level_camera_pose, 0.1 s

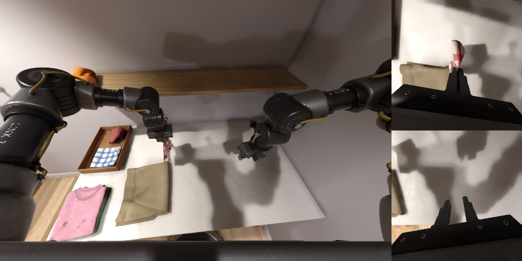R 214 501 298, -6 98 20, 97 1 26, 29. L -167 549 425, -2 97 23, 100 0 8, 3. Base. Head 0 48. Camera 1522, 0 74 67, 100 0 0
R553625325494598520597501526029 L458637356498597523600500508003 B500500500 E500500

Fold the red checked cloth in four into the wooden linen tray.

R554625325 L452637357498597523600500509003 E499500
